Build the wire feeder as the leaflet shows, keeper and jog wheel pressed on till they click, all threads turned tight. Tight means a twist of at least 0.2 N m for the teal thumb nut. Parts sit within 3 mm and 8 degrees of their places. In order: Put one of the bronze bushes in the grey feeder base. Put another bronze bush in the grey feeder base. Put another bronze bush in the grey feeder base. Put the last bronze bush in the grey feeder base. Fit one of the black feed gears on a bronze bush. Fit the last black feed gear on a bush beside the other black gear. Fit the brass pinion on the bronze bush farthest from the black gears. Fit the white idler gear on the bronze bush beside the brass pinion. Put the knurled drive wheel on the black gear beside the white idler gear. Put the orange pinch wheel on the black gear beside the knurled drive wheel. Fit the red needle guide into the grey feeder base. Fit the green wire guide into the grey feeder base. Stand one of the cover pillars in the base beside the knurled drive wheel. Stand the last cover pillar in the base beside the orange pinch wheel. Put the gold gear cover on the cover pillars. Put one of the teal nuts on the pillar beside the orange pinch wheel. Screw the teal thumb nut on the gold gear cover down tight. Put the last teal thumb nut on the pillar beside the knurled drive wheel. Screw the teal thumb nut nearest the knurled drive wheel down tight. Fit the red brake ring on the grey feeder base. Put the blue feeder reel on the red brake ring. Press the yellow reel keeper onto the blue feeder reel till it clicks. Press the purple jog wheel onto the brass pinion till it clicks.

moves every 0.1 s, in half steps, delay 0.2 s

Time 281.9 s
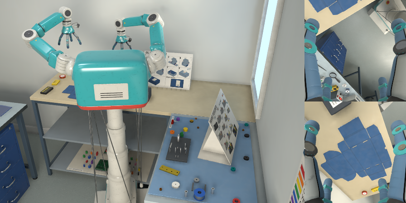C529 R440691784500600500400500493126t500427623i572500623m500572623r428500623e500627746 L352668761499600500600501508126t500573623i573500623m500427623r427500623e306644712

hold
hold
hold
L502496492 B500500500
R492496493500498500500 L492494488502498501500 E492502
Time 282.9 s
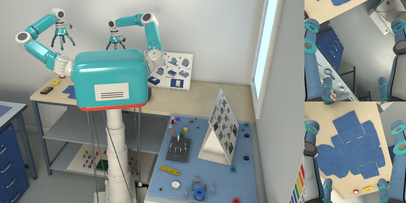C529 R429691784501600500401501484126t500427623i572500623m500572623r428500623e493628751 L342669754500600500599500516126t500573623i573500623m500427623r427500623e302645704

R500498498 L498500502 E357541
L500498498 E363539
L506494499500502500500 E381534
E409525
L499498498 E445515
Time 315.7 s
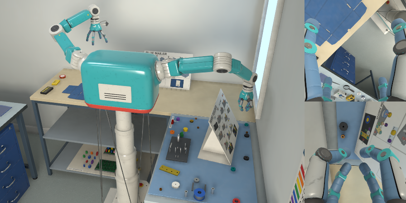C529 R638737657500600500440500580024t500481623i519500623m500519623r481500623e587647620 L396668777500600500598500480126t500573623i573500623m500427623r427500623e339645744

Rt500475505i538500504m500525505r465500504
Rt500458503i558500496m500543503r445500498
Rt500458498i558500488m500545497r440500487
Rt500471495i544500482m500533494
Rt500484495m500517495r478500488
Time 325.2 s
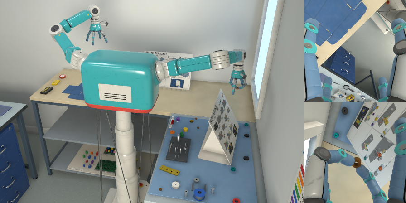C529 R627709670509599491418512556009t500489611i577500622m500511611r419500620e582641616 L396668777500600500598500480126t500573623i573500623m500427623r427500623e339645744

hold
hold
B498500499
B490500499
B479500498
B469499502
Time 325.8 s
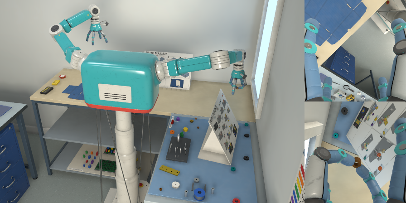C529 R627709668508599491419512557009t500489611i577500622m500511611r419500620e581641613 L396669777500600499598500479126t500573623i573500623m500427623r427500623e340645743

B460499505
B452498503
B444498502
B439498500
B437498498
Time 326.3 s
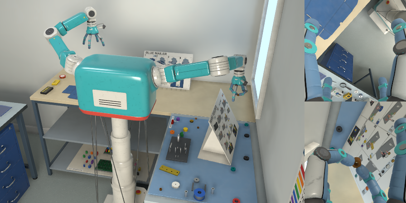C529 R622709643508599491419512557009t500489611i577500622m500511611r419500620e576641589 L392669753500600499598500478126t500573623i573500623m500427623r427500623e335645720

B434498496
B434499494
B437499493
B443499493
B449499492
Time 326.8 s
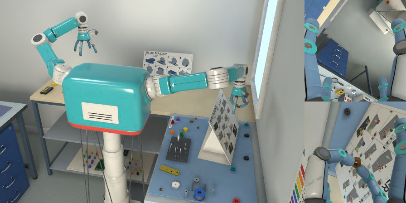C529 R614709608508599491419512558009t500489611i577500622m500511611r419500620e567641555 L384668718500600500598500478126t500573623i573500623m500427623r427500623e327645686

B457499492
B467499493
B477499494
B488499495
hold
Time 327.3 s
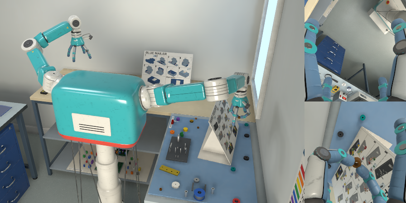C529 R609709584508599492420512559009t500489611i577500622m500511611r419500620e562641533 L380668698500600500597500477126t500573623i573500623m500427623r427500623e323645667

hold
hold
hold
hold
hold
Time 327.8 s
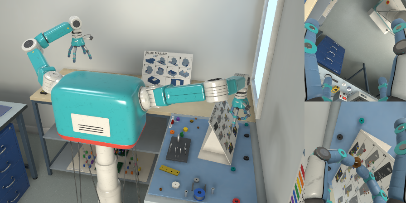C529 R609709583508599491420512559009t500489611i577500622m500511611r419500620e562641531 L381668698500600500597500476126t500573623i573500623m500427623r427500623e324645667

hold
R489496517500490500500 B500500500
R476494533500478500500
R464492549500466500500
R456494565500456500500
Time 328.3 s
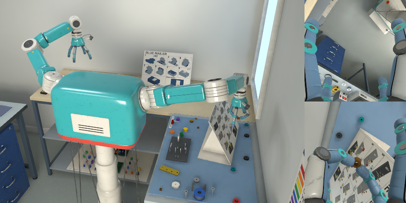C529 R606709587509599492416512553009t500489611i577500622m500511611r419500620e562641532 L381668698500600500597500476126t500573623i573500623m500427623r427500623e324645667

R448496577500448500500
R445500582502438501500
R442504583502432501500
R439506584502430501500
R441506585500428500500
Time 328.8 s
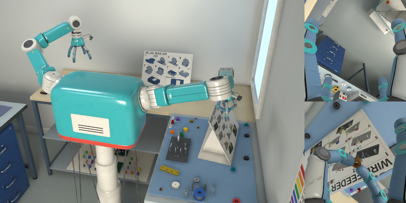C529 R591709610512599499401512496009t500489611i577500622m500511611r419500620e567642540 L381668698500600500597500476126t500573623i573500623m500427623r427500623e324645667

R444508584499428502500
R442508583501428503500
R442508583502428501500
R443508581502428501500
R444510579502428501500
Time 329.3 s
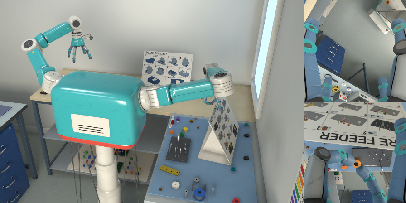C529 R575712634510599506426511433009t500489611i577500622m500511611r419500620e574646557 L381668698500600500597500476126t500573623i573500623m500427623r427500623e324645667

R443518568502428501500e508510567
R443528550500430500500
R445544515502432501500
R447562480502438501500
R455570452502448501500
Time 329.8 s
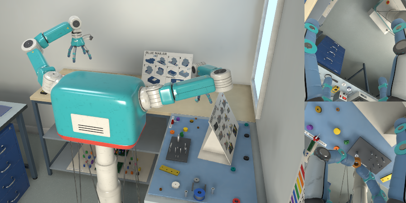C529 R561719647504599511478511403009t500489611i577500622m500511611r419500620e577650572 L381669699500600500597500476126t500573623i573500623m500427623r427500623e324645667

R464572439502458501500
R467570434502462501500
R467570434500462500500
R467570434500464500500
R467572434499464502500t500507495i499500500m500489492
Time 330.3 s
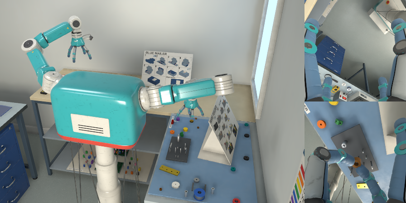C529 R550740632500599512520512403008t500489611i577500622m500511611r419500620e577653567 L381668698500600500597500476126t500573623i573500623m500427623r427500623e324645667

R467572434499462502500
R466570435500462500500
R469562442502466501500m500490493
R474552449502472501500
R479542458500478500500
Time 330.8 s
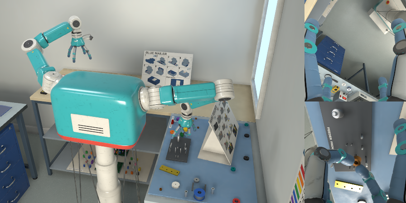C529 R541760615495599511552512416008t500489612i575500622m500510610r419500620e578660565 L381668698500600500597500476126t500573623i573500623m500427623r427500623e324645667

R485530472500484500500
R492514485499490502500
R498502495
Rt500508494m500491494
hold
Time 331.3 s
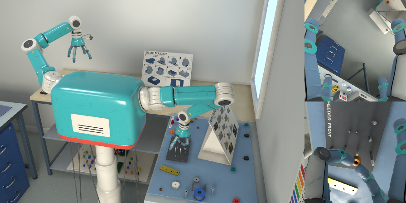C529 R538767608493599510563512424008t500489612i575500622m500510610r419500620e579664566 L381668698500600500597500476126t500573623i573500623m500427623r427500623e324645667

Ri507500497r497500498
hold
Ri507500496r497500498
Ri507500496r496500497
Ri507500496r496500497
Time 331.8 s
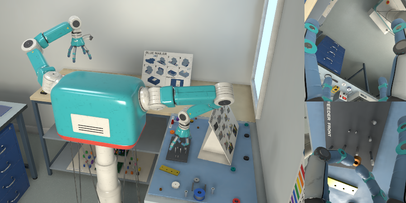C529 R538767608493599510563512423008t500489612i582500619m500510610r417500618e579664566 L381668698500600500597500476126t500573623i573500623m500427623r427500623e324645667

Ri507500496r496500497
Ri503500498r495500496
Ri502500498r494500496
hold
hold
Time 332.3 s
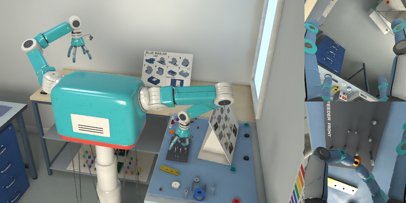C529 R538767608493599510563512423008t500489612i589500614m500510610r410500614e579664566 L381668698500600500597500476126t500573623i573500623m500427623r427500623e324645667

R499498497497500505500
R500498496494500512500
R501498494491500518500e498488504
R499496493491498522500
R500496496492498521500
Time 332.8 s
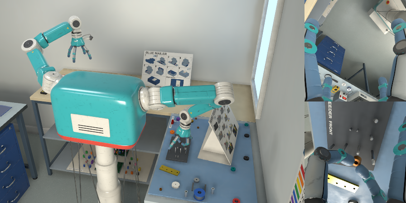C529 R538767607485599505562514423008t500489612i587500616m500510610r407500612e579662566 L381669698500600500597500476126t500573623i573500623m500427623r427500623e324645667

R499498497493500514500
R499498497496500507500
hold
hold
hold
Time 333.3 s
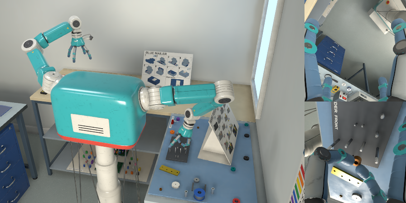C529 R537767606474596500561517423008t500489612i587500616m500510610r407500612e579661566 L381668698500600500597500476126t500573623i573500623m500427623r427500623e324645667

R499506497
R499514497
R498520499
R498522499
R501518498
R501512498
